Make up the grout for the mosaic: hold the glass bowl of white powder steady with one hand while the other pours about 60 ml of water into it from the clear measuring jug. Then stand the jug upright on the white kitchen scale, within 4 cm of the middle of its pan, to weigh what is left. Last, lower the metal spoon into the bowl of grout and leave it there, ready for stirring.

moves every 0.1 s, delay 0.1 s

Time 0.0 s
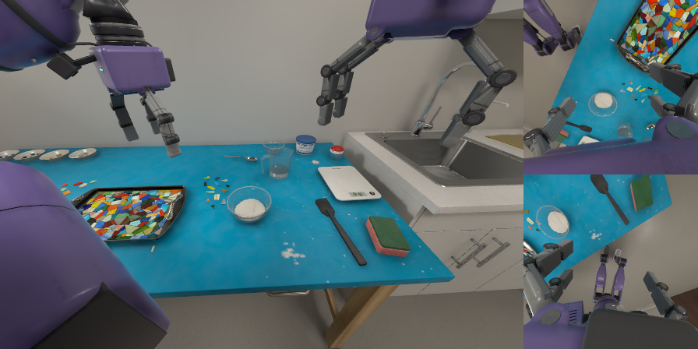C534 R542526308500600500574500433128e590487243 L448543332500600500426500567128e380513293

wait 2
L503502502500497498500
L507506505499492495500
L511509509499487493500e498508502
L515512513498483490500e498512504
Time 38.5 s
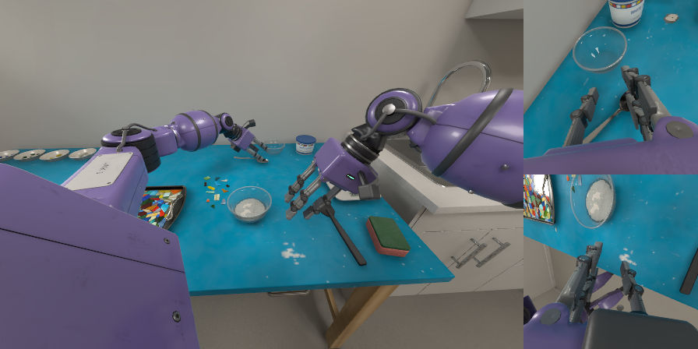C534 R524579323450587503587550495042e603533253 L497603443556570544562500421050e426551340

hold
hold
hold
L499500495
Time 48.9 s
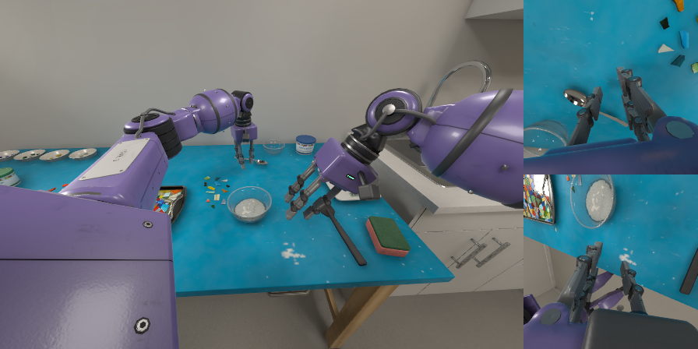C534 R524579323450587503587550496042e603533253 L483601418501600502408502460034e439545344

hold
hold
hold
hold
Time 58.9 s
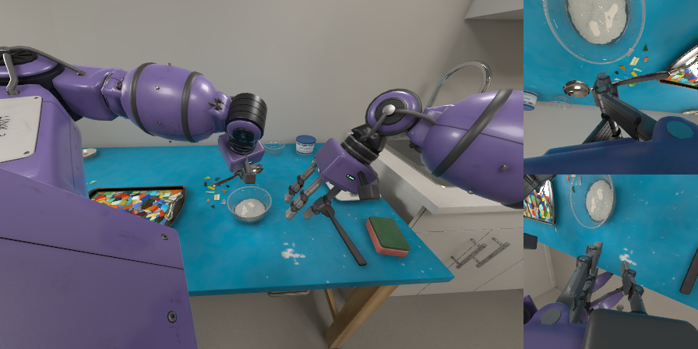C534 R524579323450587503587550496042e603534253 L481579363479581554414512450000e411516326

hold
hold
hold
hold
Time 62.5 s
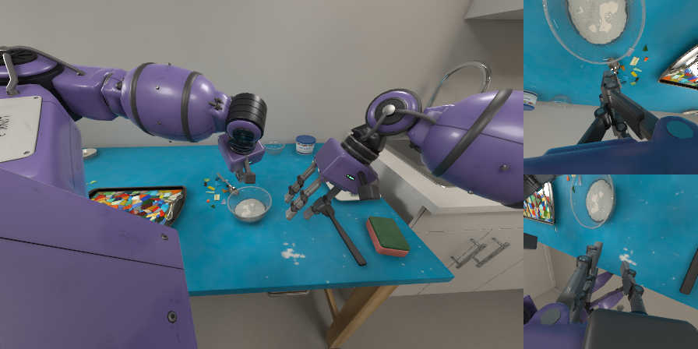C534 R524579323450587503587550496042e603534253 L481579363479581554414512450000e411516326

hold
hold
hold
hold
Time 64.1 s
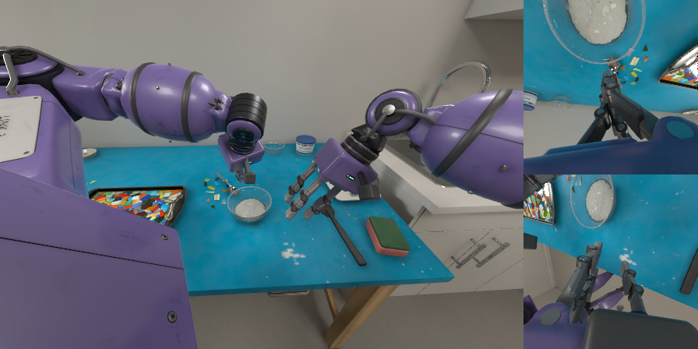C534 R524579323450587503587550496042e603534253 L481579363479581554414512450000e411516326

hold
hold
hold
hold
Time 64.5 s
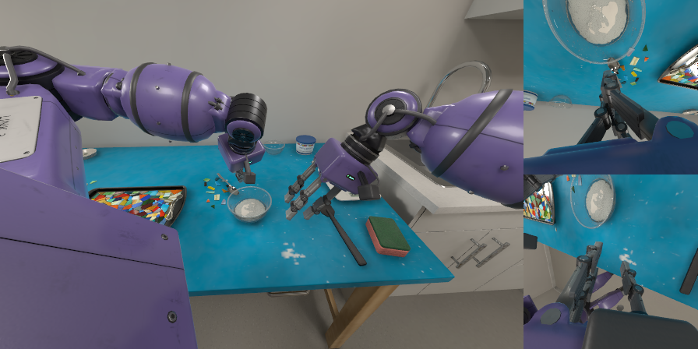C534 R524579323450587503587550496042e603534253 L481579363479581554414512450000e411516326

hold
hold
hold
hold
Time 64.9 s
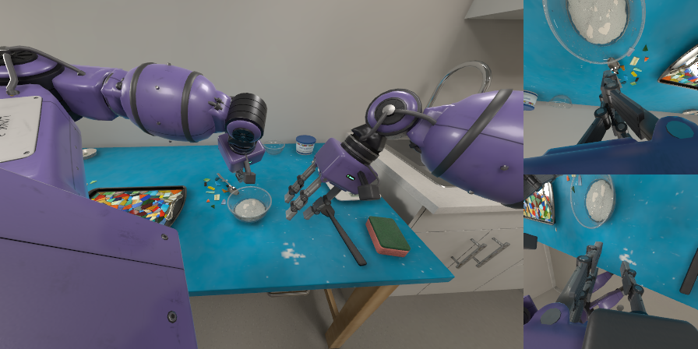C534 R524579323450587503587550496042e603534253 L481579363479581554414512450000e411516326

hold
hold
hold
hold
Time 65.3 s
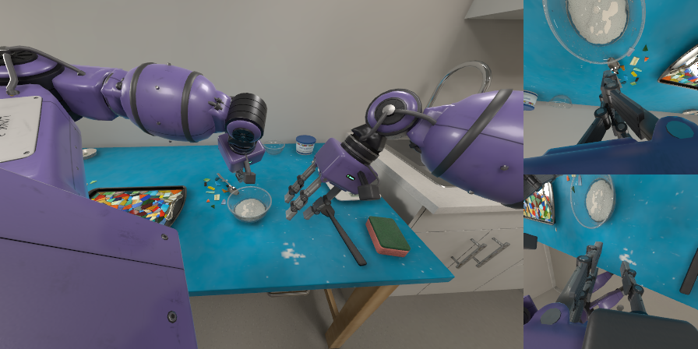C534 R524579323450587503587550496042e603534253 L481579363479581554414512450000e411516326

hold
hold
hold
hold
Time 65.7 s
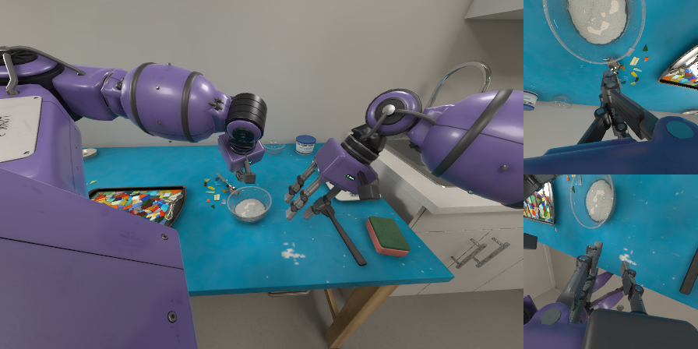C534 R524579323450587503587550496042e603534253 L481579363479581554414512450000e411516326

hold
hold
hold
hold
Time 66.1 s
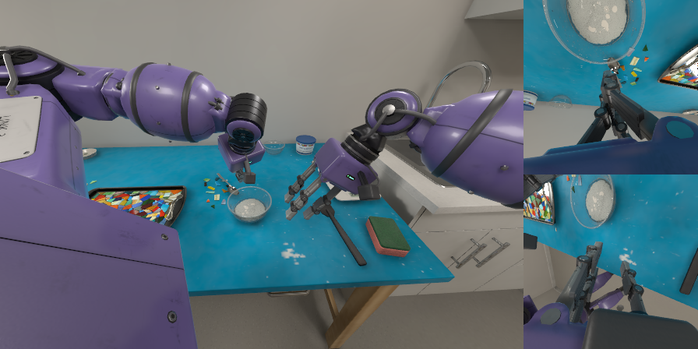C534 R524579323450587503587550496042e603534253 L481579363479581554414512450000e411516326

L499500502499504501528
L498500504497508504500
L496500506494514507500
L495500508491519509500
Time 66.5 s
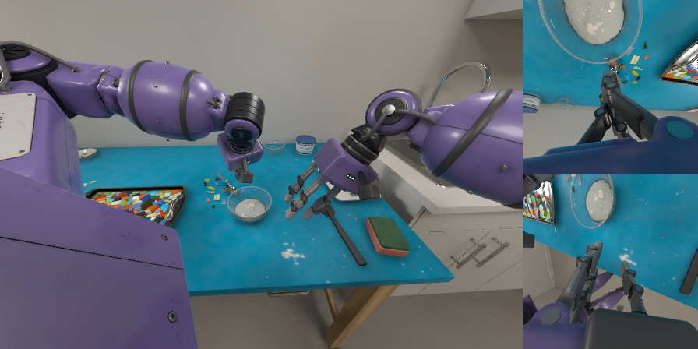C534 R524579323450587503587550496042e603534253 L481579364480582554411508455000e410515324

L494500510488525512500
L493500512487529514500e495493492
L492500513487530513500
L493500513487531513500
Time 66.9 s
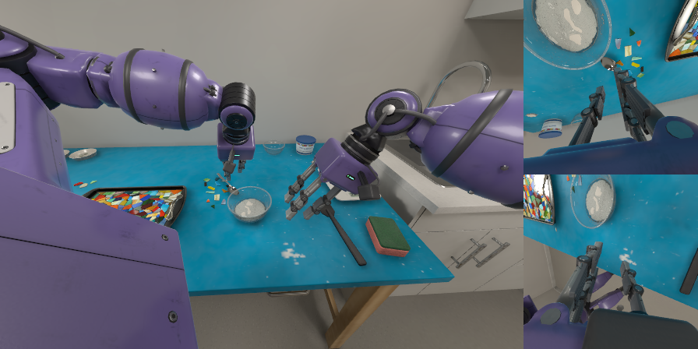C534 R524579323450587503587550496042e603534253 L478579369483587546401487489028e408510321

L492501513487532512500
L492502513487533511500
L492503513488533510500
L492504512488533509500
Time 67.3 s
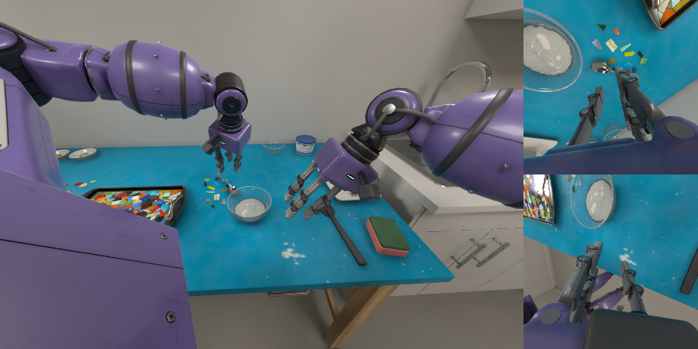C534 R524578323450587503587550496042e603533253 L475580374487593535412473539028e407508319

L493504512489534508500
L493504513489534507500
L492506513489534506500
L492507513490535505500
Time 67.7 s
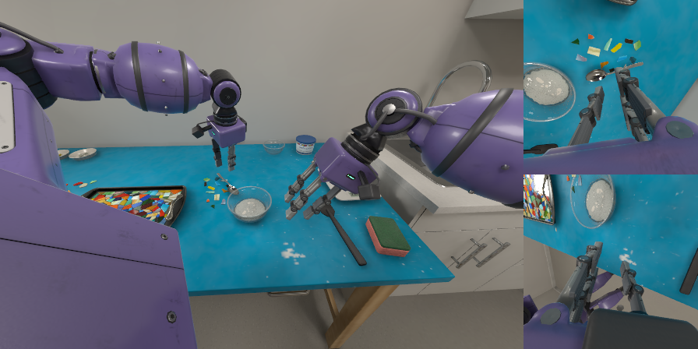C534 R524578323450587503587550496042e603533253 L471581380490597523447475581028e407510320

L492507513490535503500
L492508512490535503500
L492508513491535502500
L493509513491535501500
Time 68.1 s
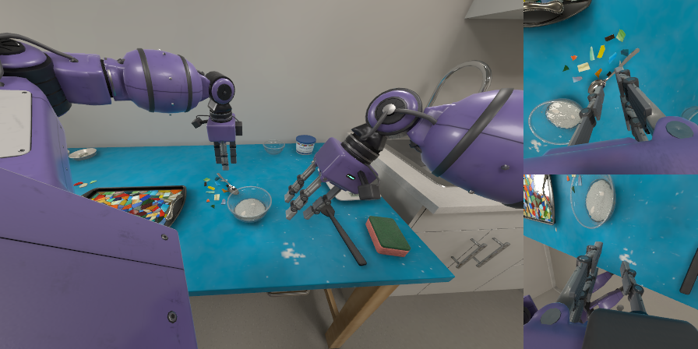C534 R524578323450587503587550496042e603533253 L468584386494599511497488599028e409513323

L492509513492535499500
L492511512492535498500
L493511512492534498500
L493512512493532498500
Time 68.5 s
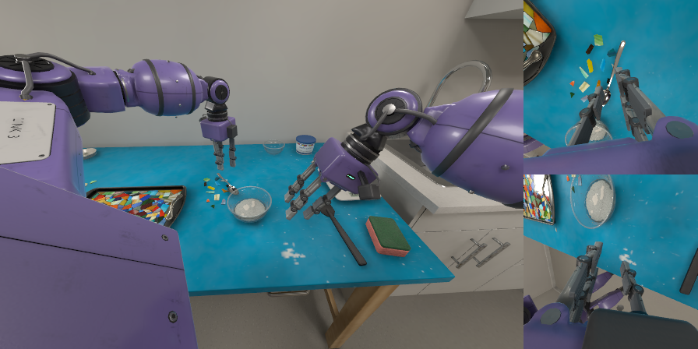C534 R524578323450587503587550496042e603533253 L464589391499600500547501588028e411519327

L494515510495527498500
L495518507496520499500
L497518504497512499500
L499517502499506500500
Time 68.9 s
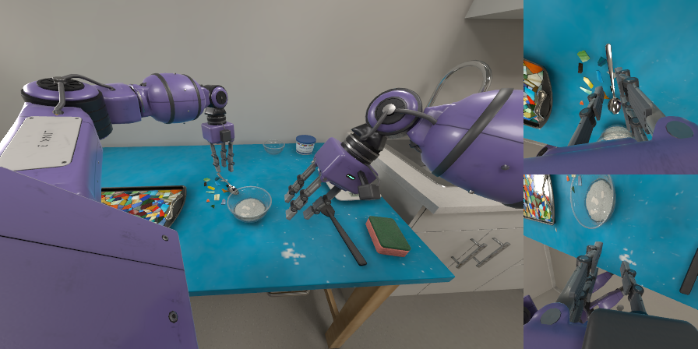C534 R524578323450587503587550496042e603533253 L462595395500600490578506562028e414527332

L500513501
L500509500
hold
hold
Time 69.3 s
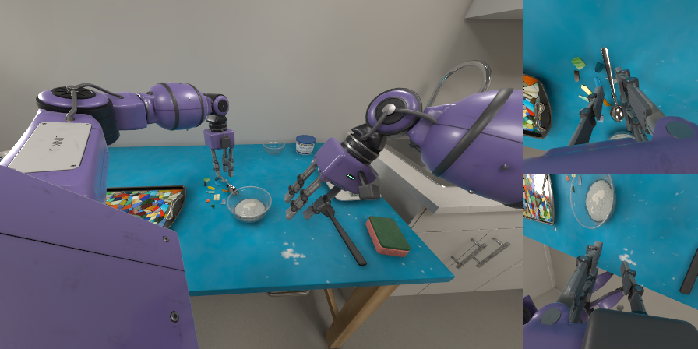C534 R524578323450587503587550496042e603533253 L461601396499599489582507557028e415530333

hold
hold
hold
hold
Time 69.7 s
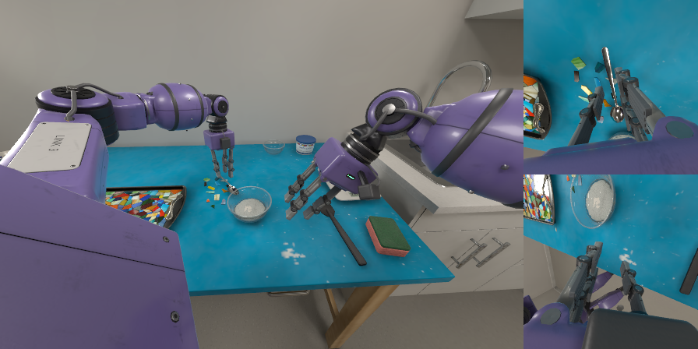C534 R524578323450587503587550496042e603533253 L461601396499599490582507558028e415530333

L500501500
L500503500
L500505500500501500500e502497501
L500506501e502498501
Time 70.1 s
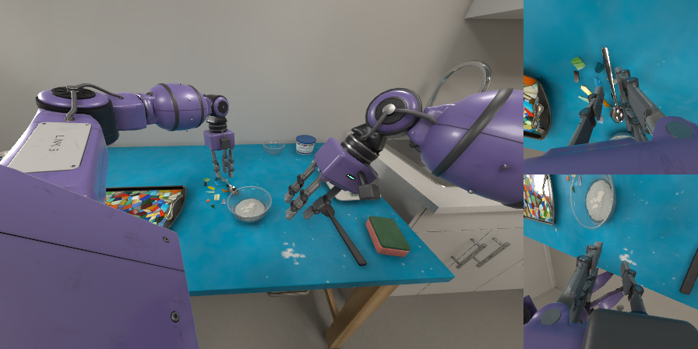C534 R524578323450587503587550496042e603533253 L461602396499599490581507558028e415530333

L500505501500501500500
L500506500500501500500
L500506501500501500500
L500506500500501500500
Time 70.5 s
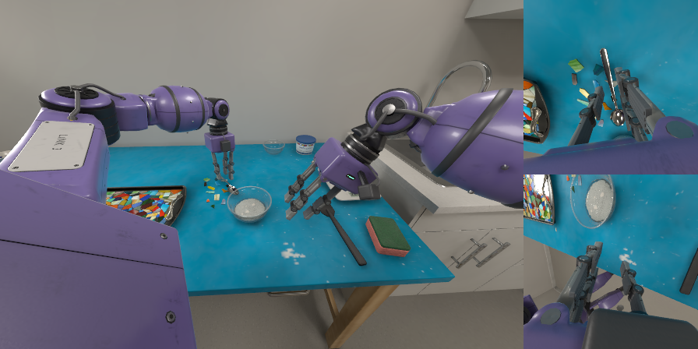C534 R524578323450587503587550496042e603533253 L461604396499599490582507556028e416530333

L500506500
L500505500
L499506500
L499506500
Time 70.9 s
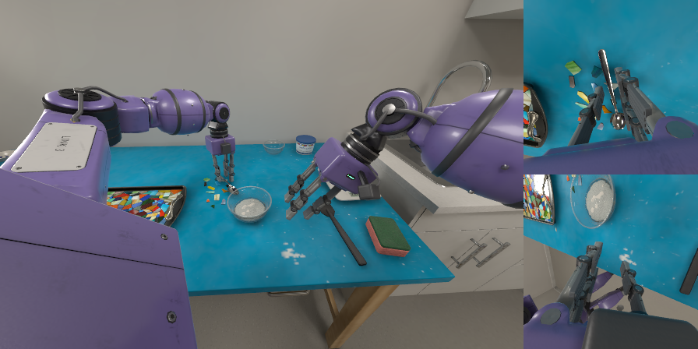C534 R524578323450587503587550496042e603533253 L462607396499599490583507555028e416531334

L500506500
L500500500
hold
hold
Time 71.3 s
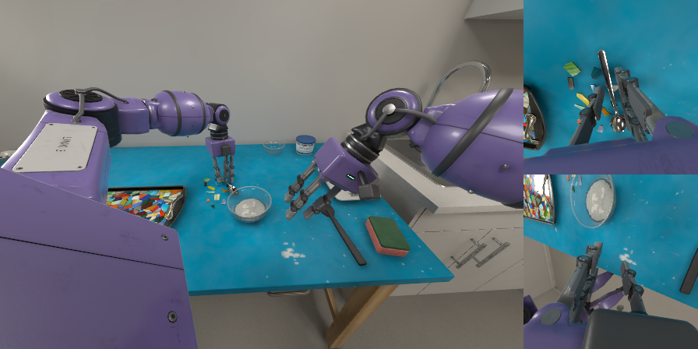C534 R524578323450587503587550496042e603533253 L461608396499599490583507556028e416531334

hold
hold
hold
hold
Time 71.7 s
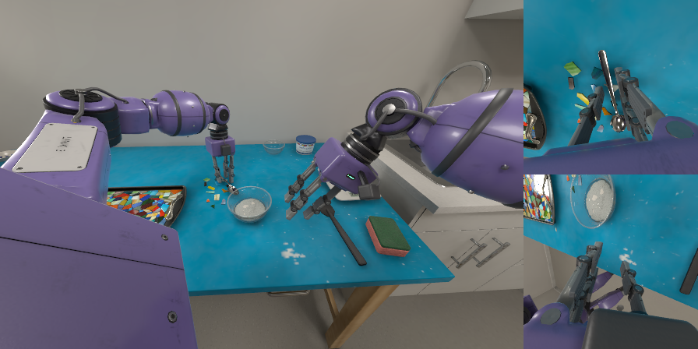C534 R524578323450587503587550496042e603533253 L461608396499599490583507555028e416531334

L500500500500500500472
hold
L500501500
hold
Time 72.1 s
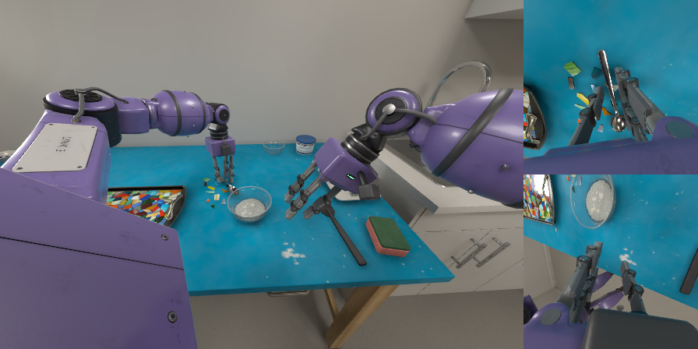C534 R524578323450587503587550496042e603533253 L461608396499599490583507555028e416531334

hold
L500500500
hold
hold
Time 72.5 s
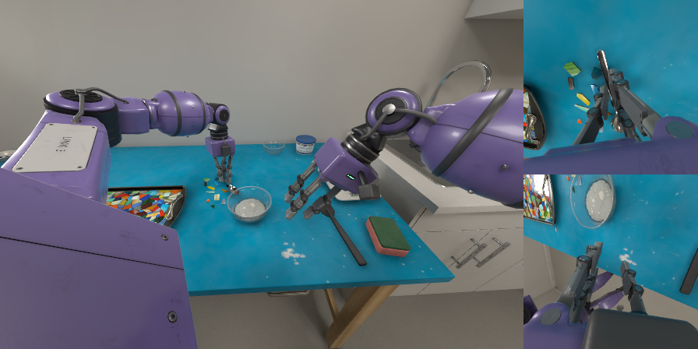C534 R524578323450587503587550496042e603533253 L461608396499599490583507555009e416531334

hold
hold
hold
hold
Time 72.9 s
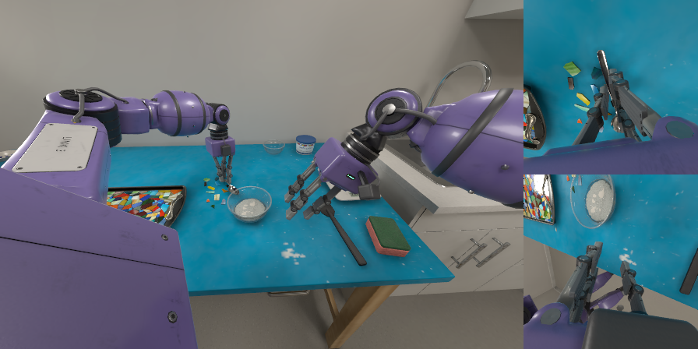C534 R524578323450587503587550496042e603533253 L461608396499599490583507555008e416531334

hold
hold
hold
hold
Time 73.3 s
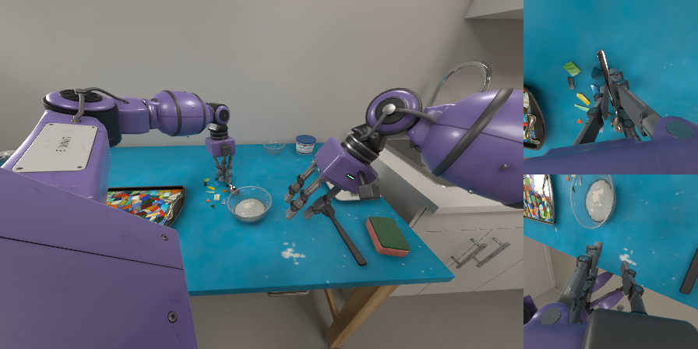C534 R524578323450587503587550496042e603533253 L461608396499599490583507555008e416531334

hold
hold
hold
hold
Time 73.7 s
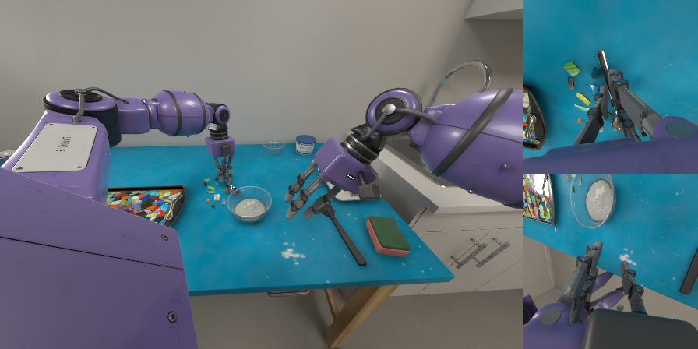C534 R524578323450587503587550496042e603533253 L461608396499599490583507555008e416531334

hold
hold
hold
hold
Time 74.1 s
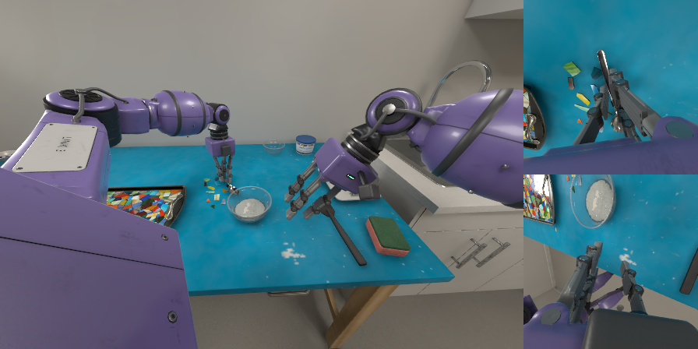C534 R524578323450587503587550496042e603533253 L461608396499599490583507555008e416531334

hold
hold
hold
hold
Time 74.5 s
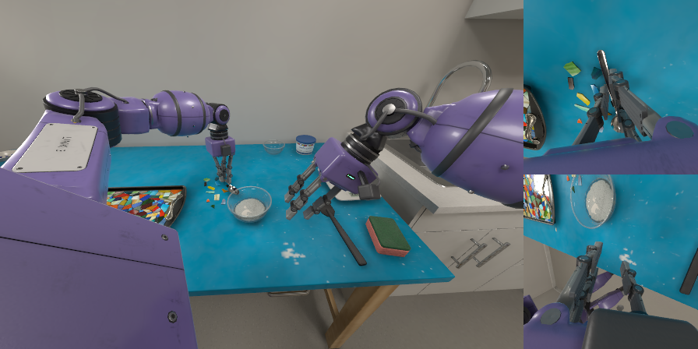C534 R524578323450587503587550496042e603533253 L461608396499599490583507555008e416531334

hold
hold
hold
hold
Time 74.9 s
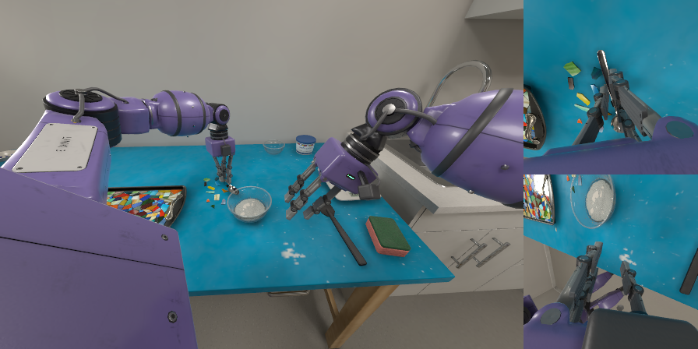C534 R524578323450587503587550496042e603533253 L461608396499599490583507555008e416531334

hold
hold
hold
hold
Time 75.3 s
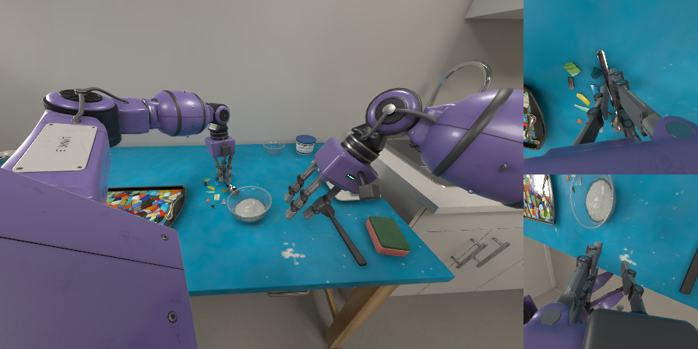C534 R524578323450587503587550496042e603533253 L461608396499599490583507555008e416531334

hold
hold
L500496500
L500491500
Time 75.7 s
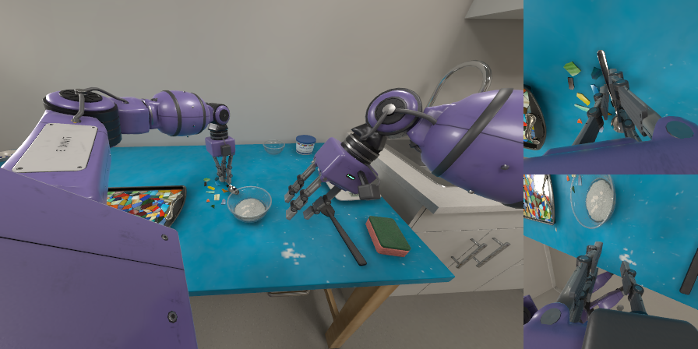C534 R524578323450587503587550496042e603533253 L461608396499599490583507555008e416531334

L500484500
L500477500
L501471500
L501468499
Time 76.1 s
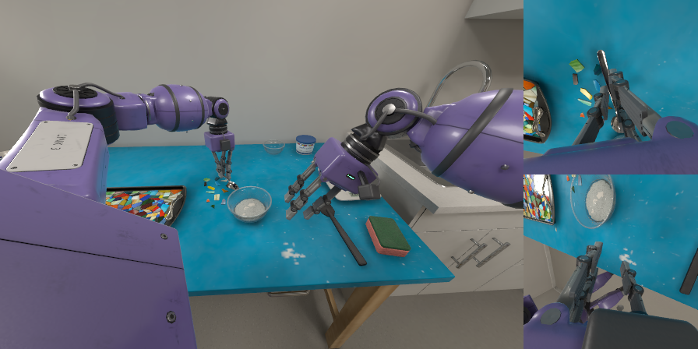C534 R524578323450587503587550496042e603533253 L461601396499599490583506555008e416529333

L503469496501501500500
L505472492502501501500
L510476486504501503500
L513480481505502504500
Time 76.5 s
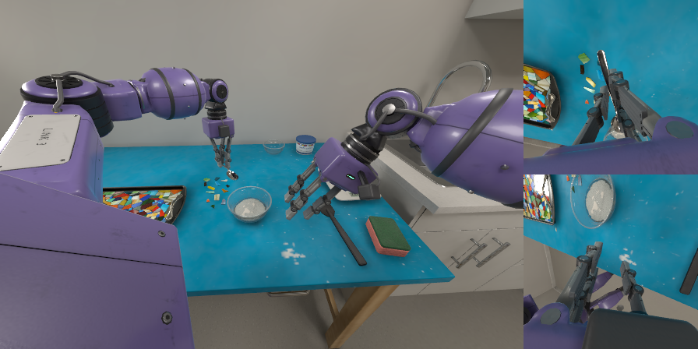C534 R524578323450587503587550496042e603533253 L463588394498600492583506555008e414525331

L517484476507502504500
L520486472508502504500
L521487470508503505500
L521488471508503506500
